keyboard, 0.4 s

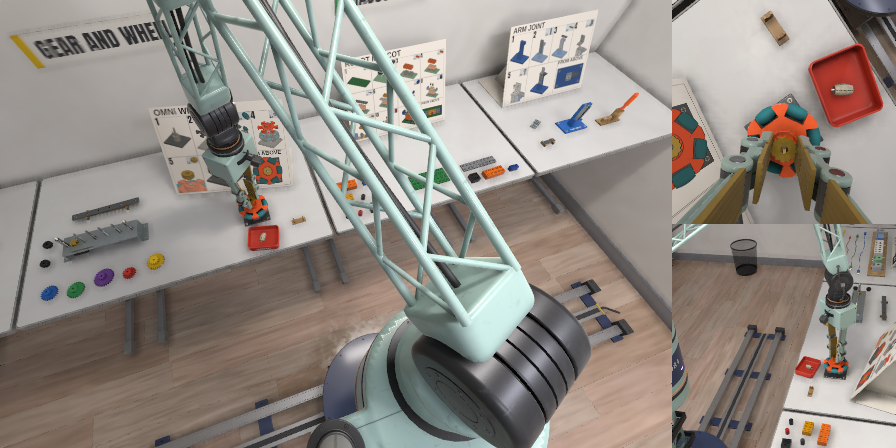R -282 825 577, 0 100 0, -42 0 -91, 28. Camera 919, 0 87 50, 100 0 0

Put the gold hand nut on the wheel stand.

> r1 e36 x6
